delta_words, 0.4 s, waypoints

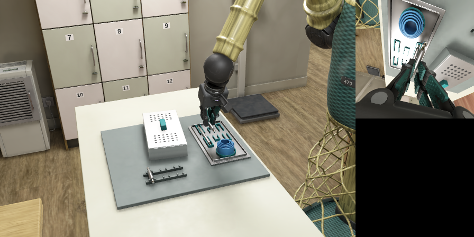R 74 636 1153, -11 91 39, -96 0 -28, 11. Base. Camera 763, -2 48 88, 100 4 0

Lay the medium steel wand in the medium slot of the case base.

R right 49 down 36 away 68 tipaway 0 close 2
